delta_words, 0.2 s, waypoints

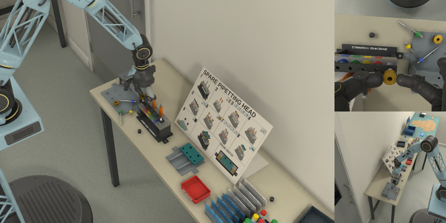R -101 1374 1396, 1 100 1, -58 0 81, 22, tips 0 -24 158, 30 98 175, 0 21 160, -30 94 177. Base. Camera 1509, 0 72 69, 100 0 0

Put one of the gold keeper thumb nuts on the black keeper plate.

R down 12 tipnear 1 tipright 1 close 16t500505498i500500500m500492497r500500500
